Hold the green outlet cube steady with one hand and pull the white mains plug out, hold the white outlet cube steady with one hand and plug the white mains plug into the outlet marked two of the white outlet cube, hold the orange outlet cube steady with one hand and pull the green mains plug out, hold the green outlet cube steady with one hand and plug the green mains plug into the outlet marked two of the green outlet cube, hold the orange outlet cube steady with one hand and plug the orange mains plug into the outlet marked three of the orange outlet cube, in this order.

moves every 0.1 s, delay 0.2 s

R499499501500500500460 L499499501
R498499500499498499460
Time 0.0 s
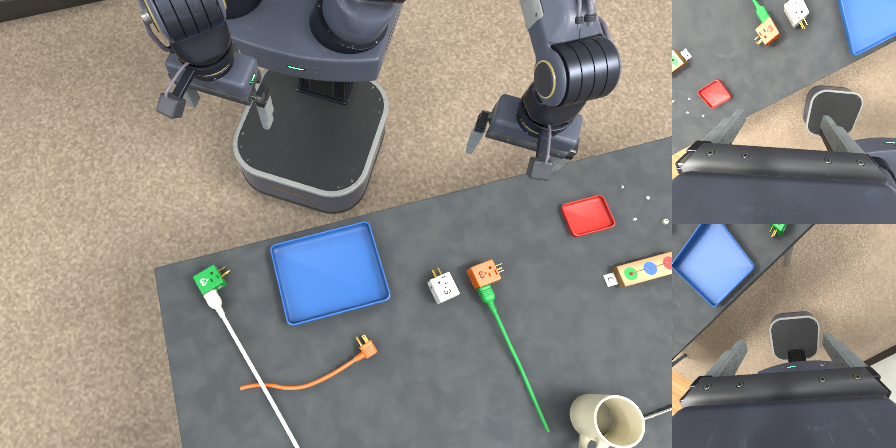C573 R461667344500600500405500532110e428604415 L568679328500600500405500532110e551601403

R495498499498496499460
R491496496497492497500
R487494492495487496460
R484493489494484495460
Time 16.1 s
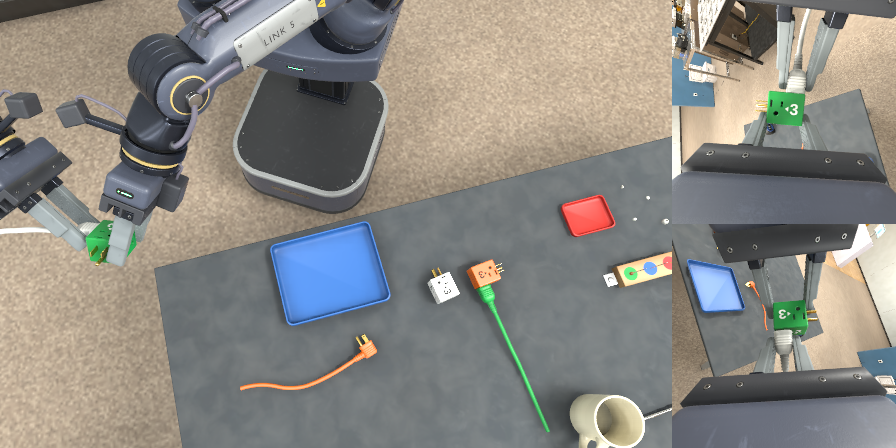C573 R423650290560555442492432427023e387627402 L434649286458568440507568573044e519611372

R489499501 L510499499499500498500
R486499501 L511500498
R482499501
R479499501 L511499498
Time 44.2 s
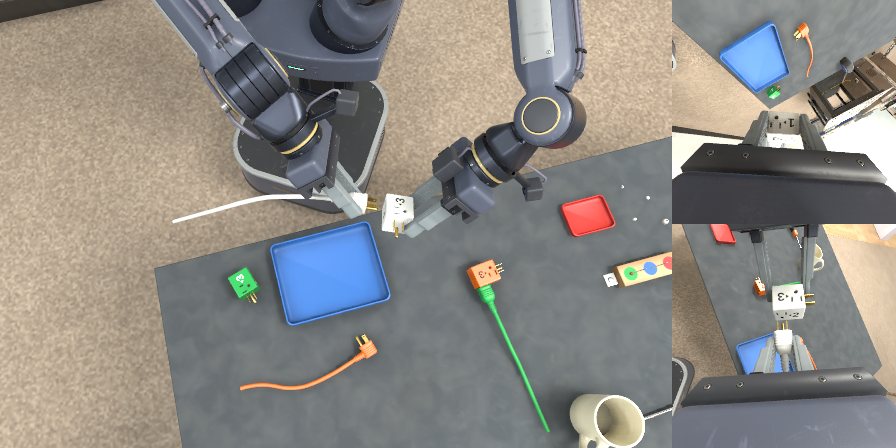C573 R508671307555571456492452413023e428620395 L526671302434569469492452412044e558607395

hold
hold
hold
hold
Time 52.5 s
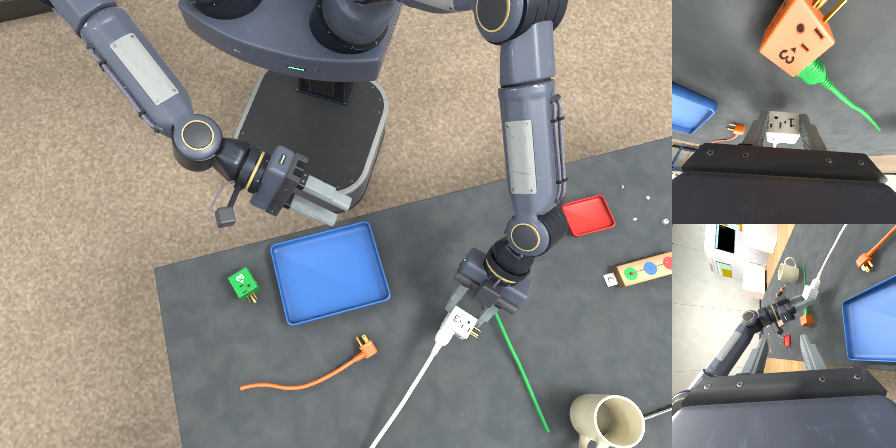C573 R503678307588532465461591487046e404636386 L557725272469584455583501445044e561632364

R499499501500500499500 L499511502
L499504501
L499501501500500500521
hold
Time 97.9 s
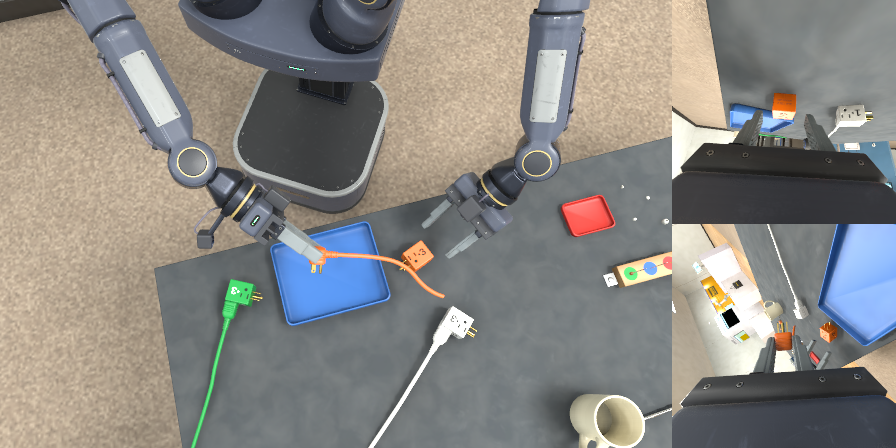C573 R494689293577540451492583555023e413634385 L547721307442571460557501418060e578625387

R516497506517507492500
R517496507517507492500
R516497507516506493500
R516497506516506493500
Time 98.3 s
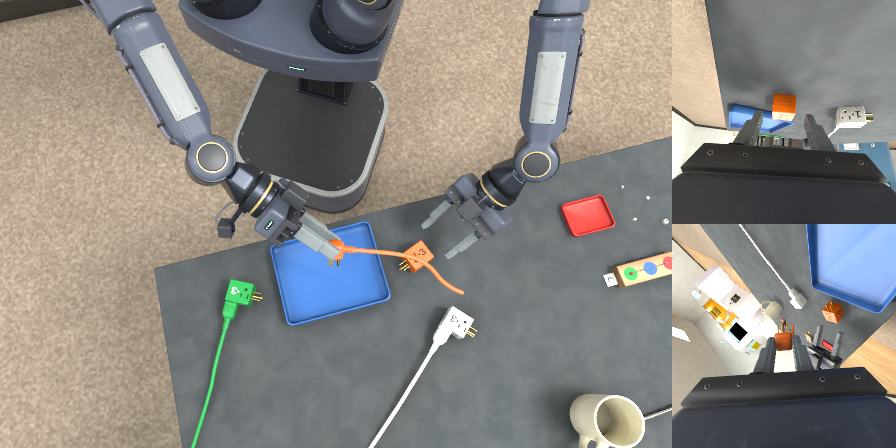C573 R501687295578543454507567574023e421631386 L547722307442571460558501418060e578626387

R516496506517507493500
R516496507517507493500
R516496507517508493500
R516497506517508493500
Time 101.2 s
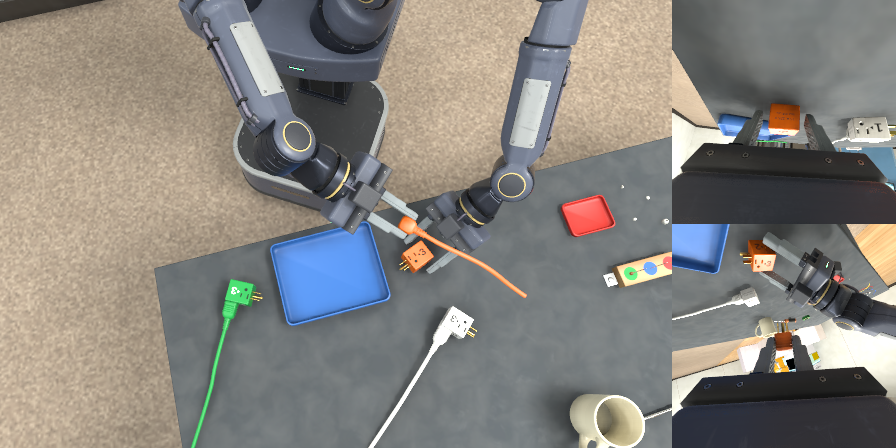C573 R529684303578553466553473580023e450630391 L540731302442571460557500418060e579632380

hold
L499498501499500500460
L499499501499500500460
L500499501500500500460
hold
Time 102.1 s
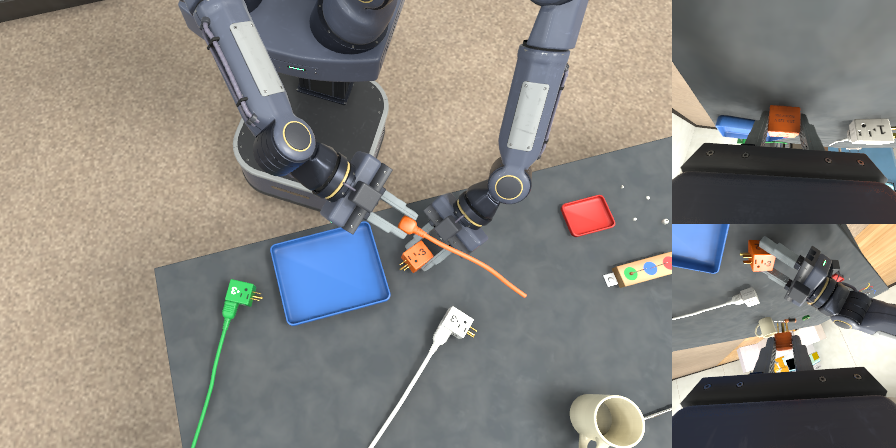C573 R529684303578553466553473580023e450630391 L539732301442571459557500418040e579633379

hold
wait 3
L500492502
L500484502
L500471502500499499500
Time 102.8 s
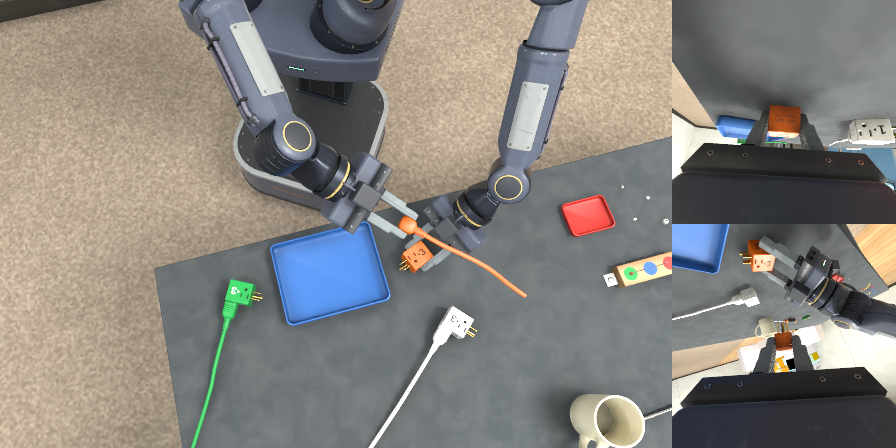C573 R529684303578553466553473580023e450630391 L539731301442571460557500418040e579633379

L500462503502497499500
L503462507505493497500
L505470510507490495500
R504500502 L506480512508488493500
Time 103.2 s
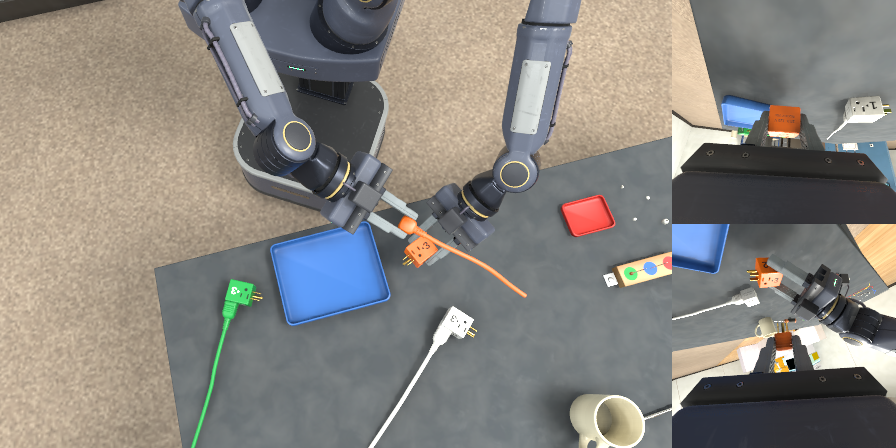C573 R529684303578553466553473580023e450630391 L539719302444572459560501420040e574625383

R511503502 L507487512508487493500
R520509503 L507490512507487494500
R525515503 L506490511506487494500
R522517503 L505491510505489495500
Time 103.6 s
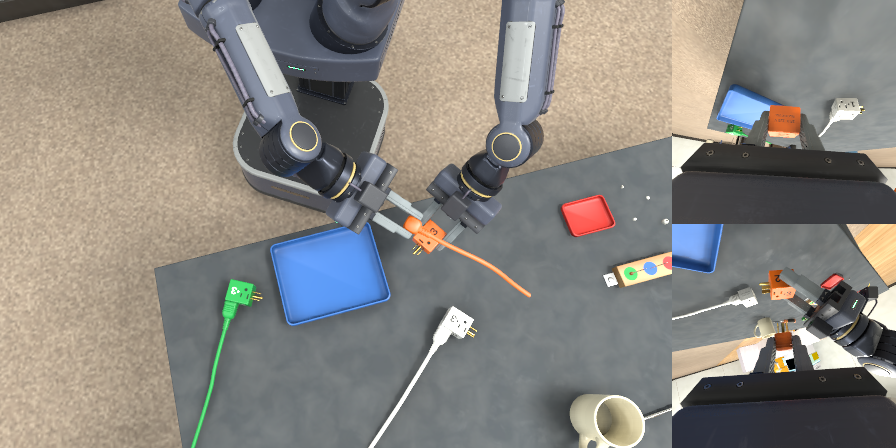C573 R532685303578553467553473580023e452631390 L542712306459581459573503432040e564613389

R516517503 L503493508504492496500
R508511502 L502495505503495497500
R504507502 L501496503502497498500
R501502501
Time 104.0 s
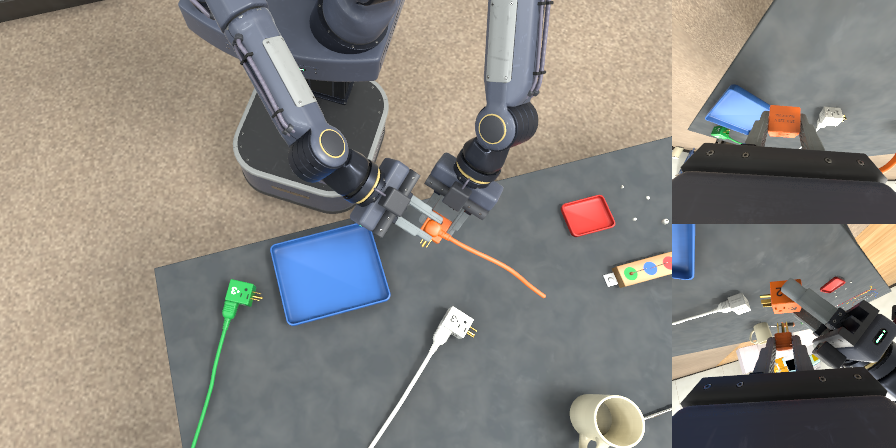C573 R540692304578553467553473580023e458636389 L544709310470586460582502443040e558607393

R500501502 L500499502
hold
hold
hold
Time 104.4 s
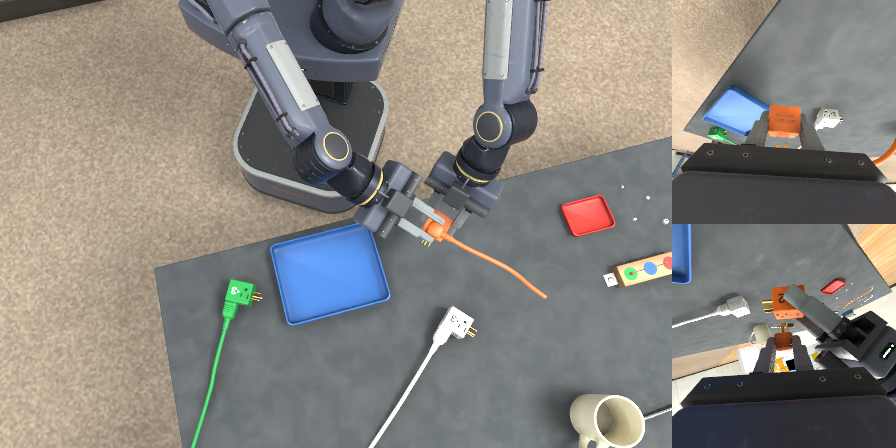C573 R541694304578553466553473580023e458638388 L545708310472587460583502445040e557607394

R500502502501500500500
R500504502502500500500
R500504503502500500500
R500502502
R500502502 L499498501499499500500
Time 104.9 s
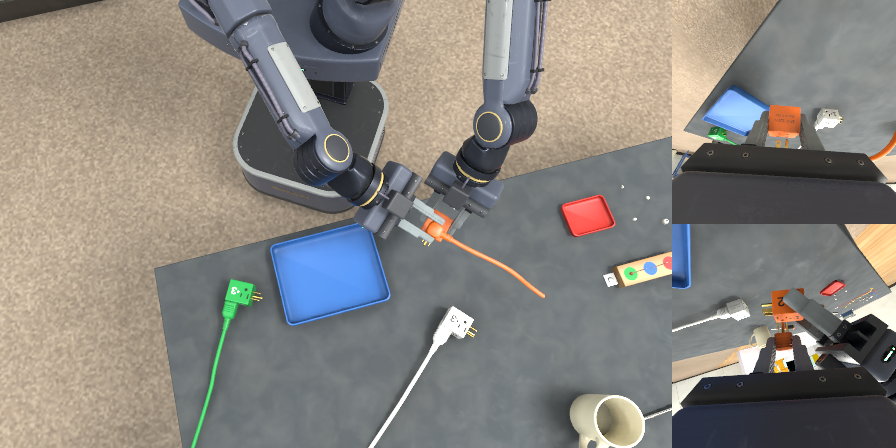C573 R542695304578554468553471580023e459639388 L545708310472587460583502445040e557607394

R500504503
R500505503 L499497501
R500506503 L499497501
R500507503
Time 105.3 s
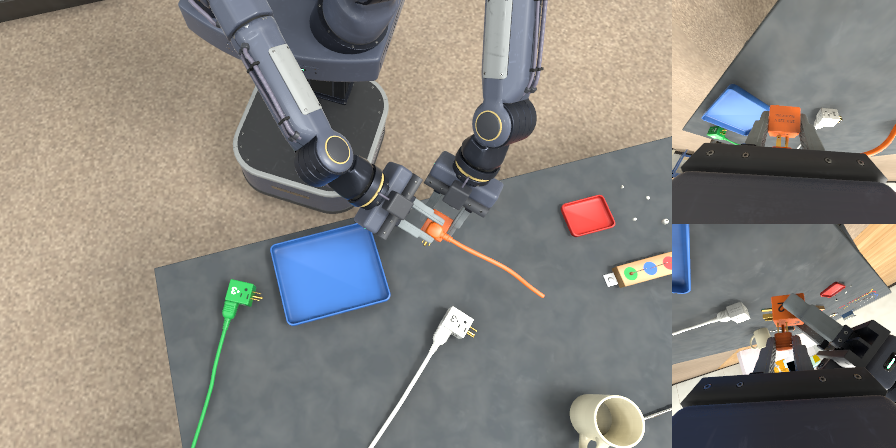C573 R542697304578554468553471580023e459639388 L545708310472587460584502445040e557606394

R500507504501500501500 L498496500499501500500
R500506503
hold
L499495500498500501500
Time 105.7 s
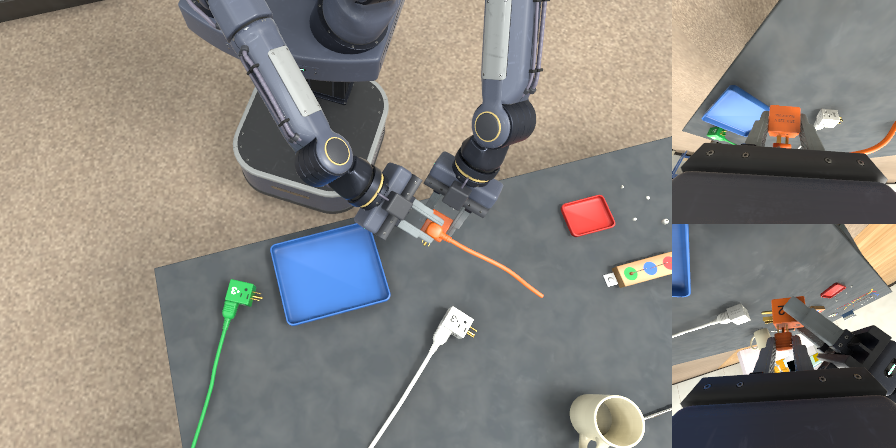C573 R542698305578553467553471579023e458639387 L545709310472587460584502445040e557607394

hold
hold
R500507504 L498493500
R501510505501499502500 L498491500498500501500
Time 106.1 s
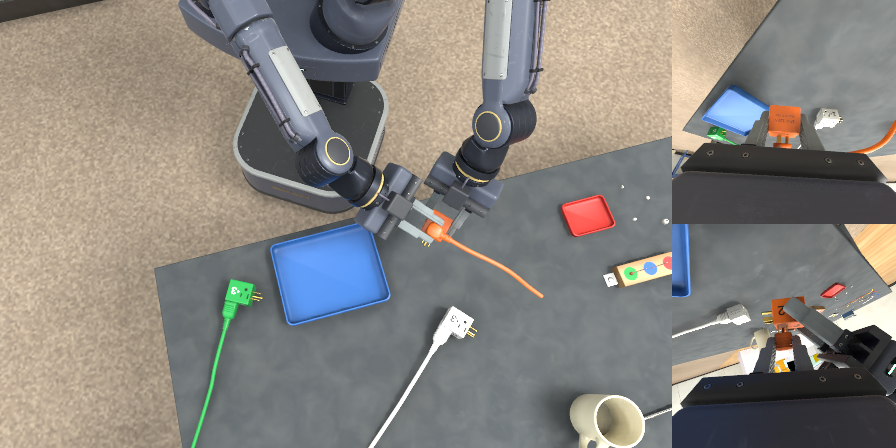C573 R542698305578554467553471579023e459639388 L545708310472587460584501445040e557607394

R501512505 L498490499
R501514506 L498490498497500502500
R501517506501499503500 L497489498
R502520507502499503500 L497487498496501502500
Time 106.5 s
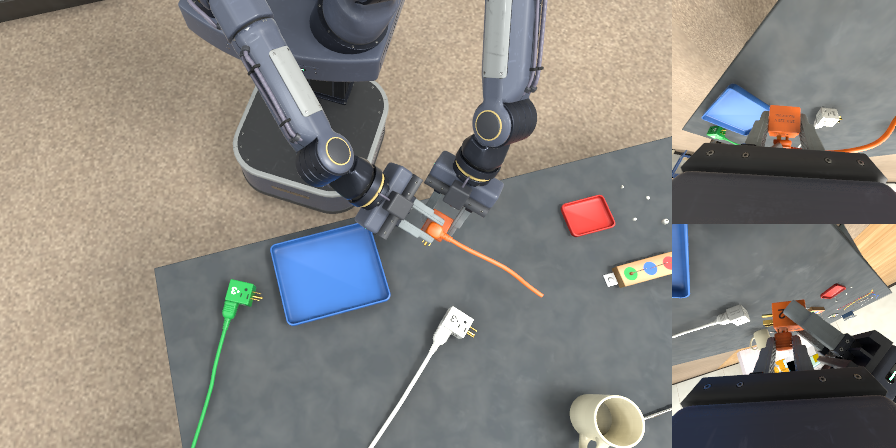C573 R542698305578553467553471579023e459640387 L545708310472587460584502446040e557606394

R502520507 L497486498
L497486497496500502500
R502518507502498504500 L497486497496500502500
R502518507 L497487498
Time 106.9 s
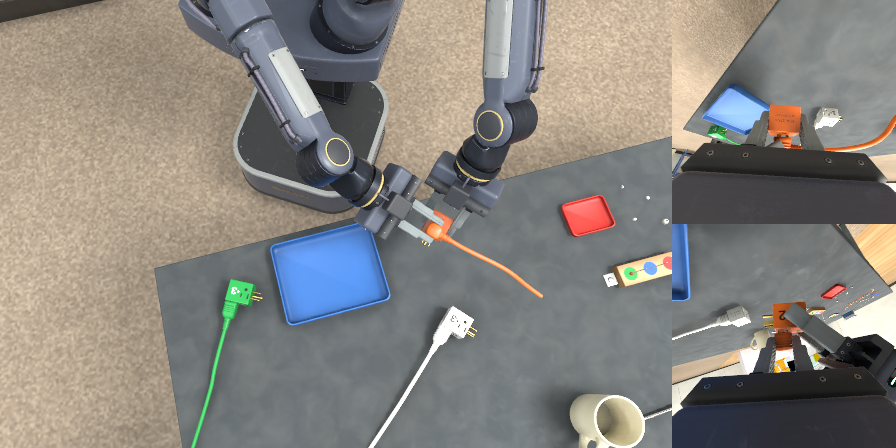C573 R542699305578553467554471579023e458640387 L545708310472587460584502445040e557606394

R501513506501499503500 L498491499498500501500
R501507504500500501500 L499496501499501500500
R501503503 L500499502500500499500
R500499502499499500500 L501502503501500499500
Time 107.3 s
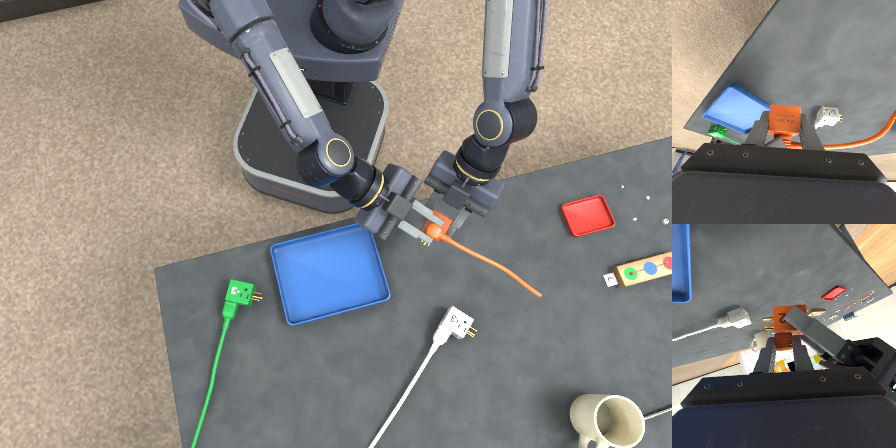C573 R542700305578554467554471579023e459640387 L544708310471587459584502445040e557606394

R500497502 L500503503
R500496502499500500500 L501504503502500499500
hold
hold
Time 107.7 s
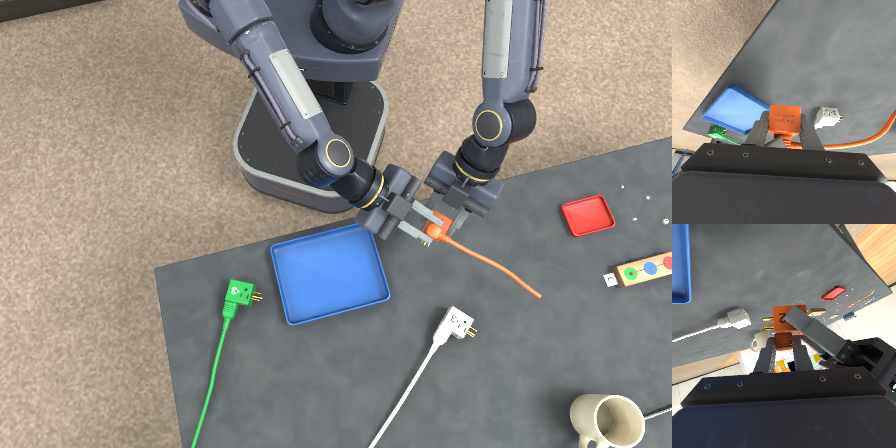C573 R542700305578554467554471579023e458640387 L544708310472587459584501445040e557606394

R499495501
L500503503
hold
R499497502 L500502503501500499500
R499499502499500500512 L499501502
L499501502
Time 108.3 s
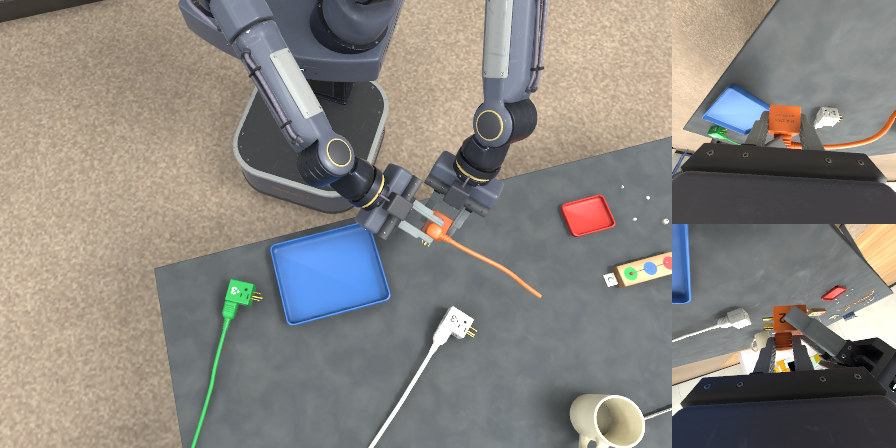C573 R542700305578554467554471579023e459640387 L545708310472587459584501445040e557606394

hold
hold
L500499501500500500500
R495497503 L505499498498501501500
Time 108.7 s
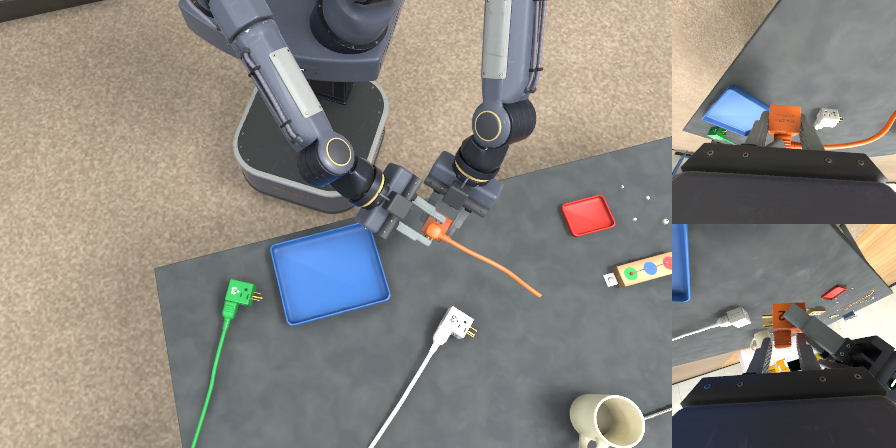C573 R542700305578554467554471579035e458640387 L544708310472587460584501445040e557606394

R490493506e496490503 L511499494496502503500
R482487508e489482506 L520499488492503506500
R477485510e484479506 L528499483489504508500e528518495
R475484508 L534501479486505509500e535525494
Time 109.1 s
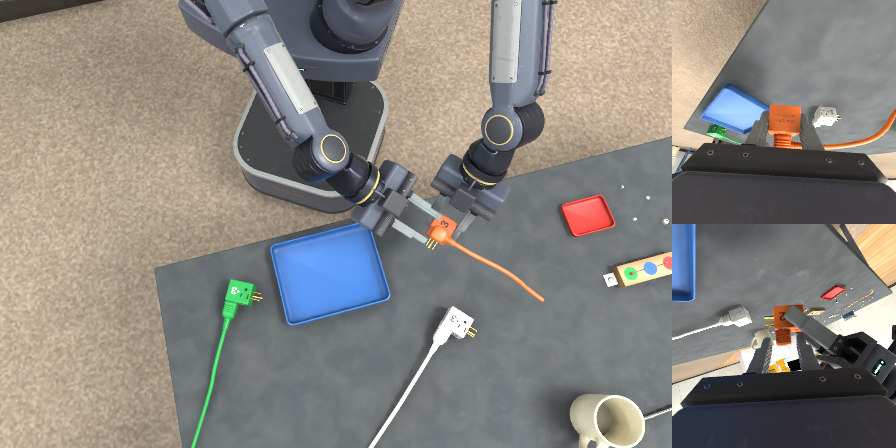C573 R540698307578554467554471579035e457637388 L547708308469585458582502443040e558608393

R478488506 L534505479486505509500e537530492
R484493503 L527520484488504507500e536535490
R490497501 L516533491491503505500e533538490
R495499500 L504537498495501503500
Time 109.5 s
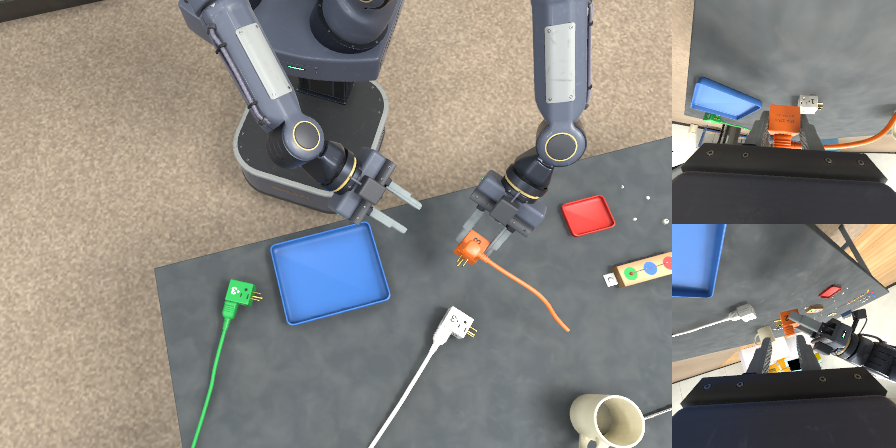C573 R530693309578554467554471579035e450629391 L561711299455572446578502437040e571617390

R497499501 L498534503
L495525505
L497519504
L498514503
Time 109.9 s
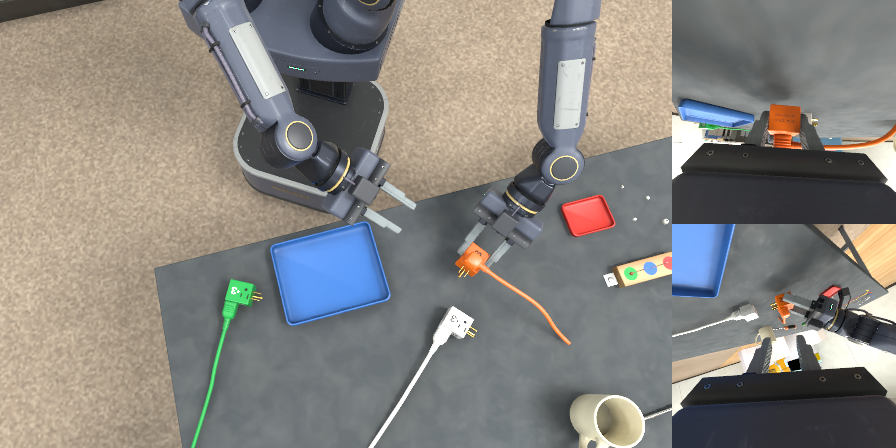C573 R529692309578554467554471579035e448628391 L563726298452566443577501436040e581630387

L499509501
hold
L499500501500500500520
L500500502500500500500
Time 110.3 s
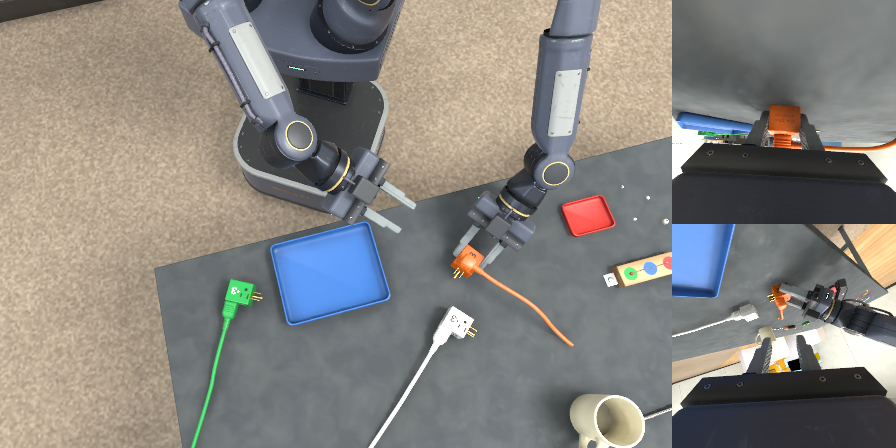C573 R529692309578554467554471579035e448628391 L563731298452566443577501436040e584634385

hold
hold
hold
hold
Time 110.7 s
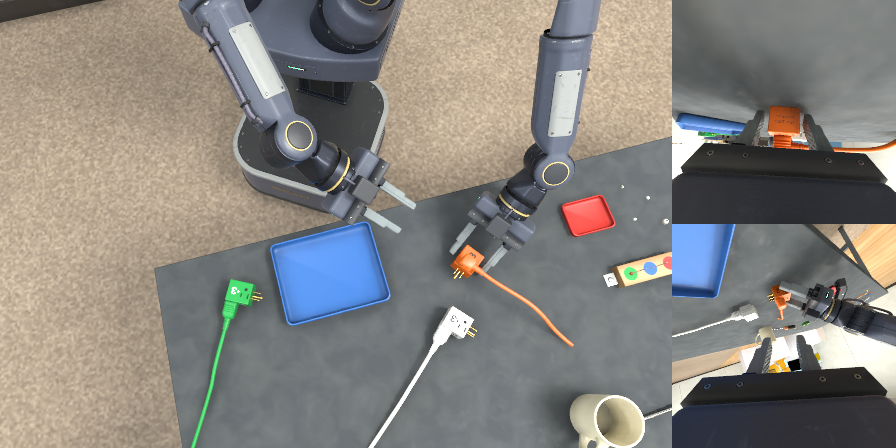C573 R529693309578554467554471579035e448628391 L563731298452566443577501436060e584635385

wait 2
L502495504
L505489508
L510479514
L512471517
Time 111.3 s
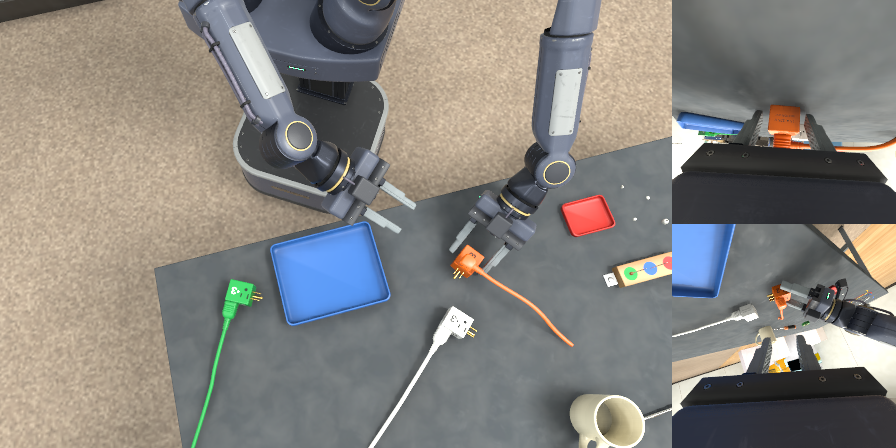C573 R529693309578554467554471579035e448628391 L563730299452567443577501436060e584634386

L509465514
L505462509
L501466504
R499499501 L500473501
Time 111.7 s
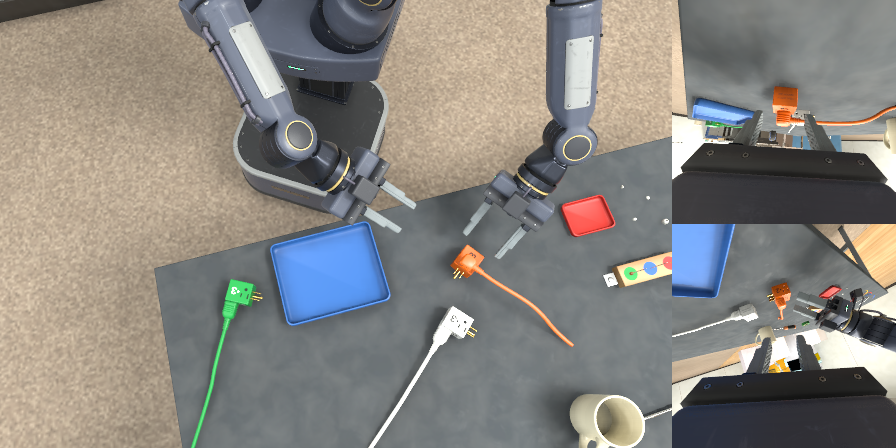C573 R529692309578554467554471579035e448628391 L568718305452567443577501436060e581626392

L500481500
L500489501
L499494501
hold
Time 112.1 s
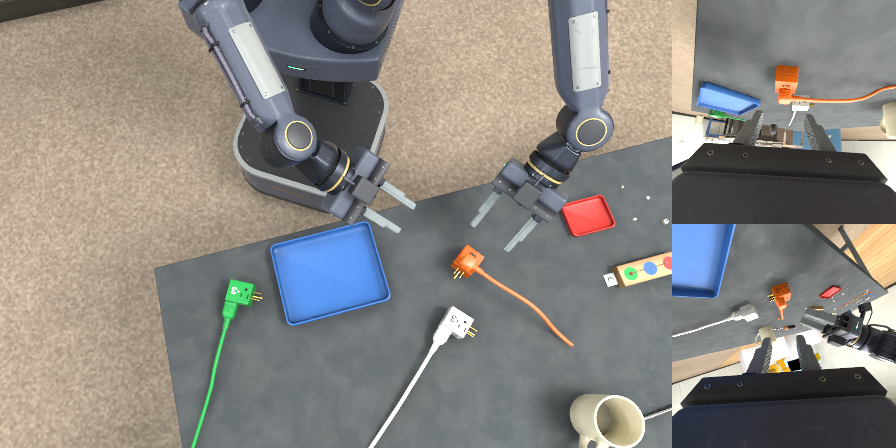C573 R529693309578554467554471579035e448628391 L568708305452567443577501436060e576619395

hold
hold
hold
hold
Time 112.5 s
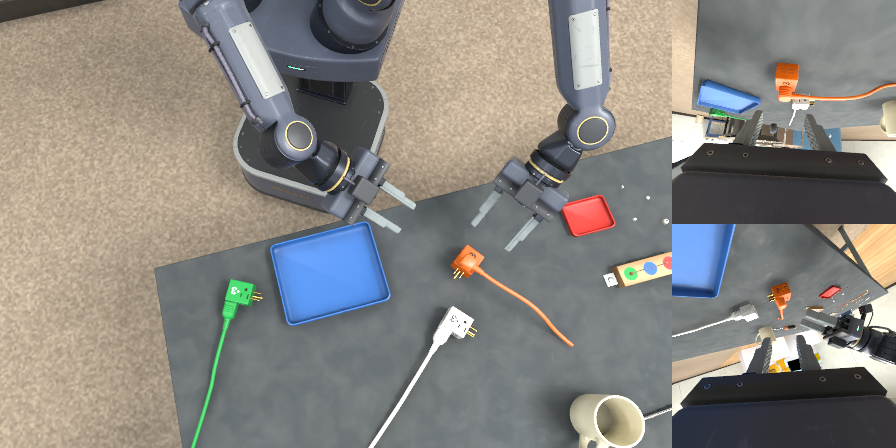C573 R529693309578554467554471579035e448628391 L568708305452567443577501436060e575618395

hold
hold
hold
hold
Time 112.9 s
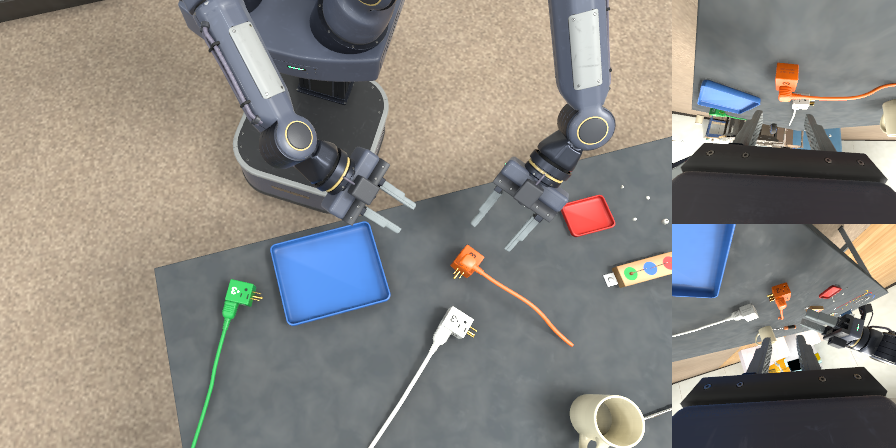C573 R529692309578554467554471579035e448628391 L568708305452567443577501436060e575618395

hold
hold
hold
hold
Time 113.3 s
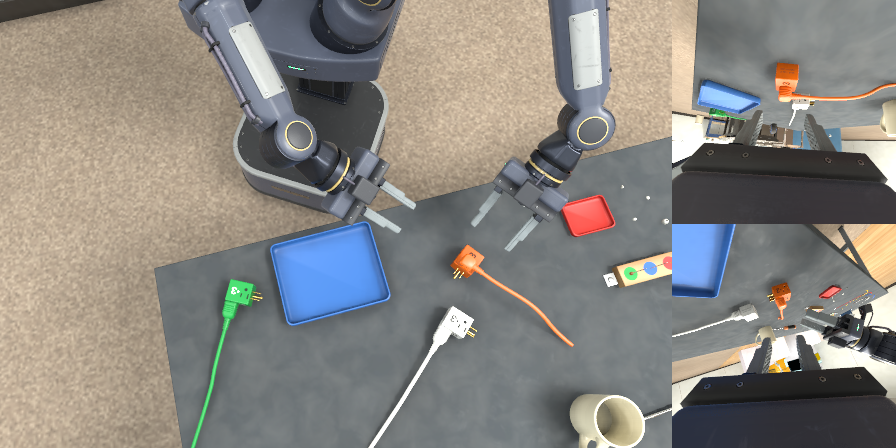C573 R529692309578554467554471579035e448628391 L568708305452567443577501436060e575618395

done
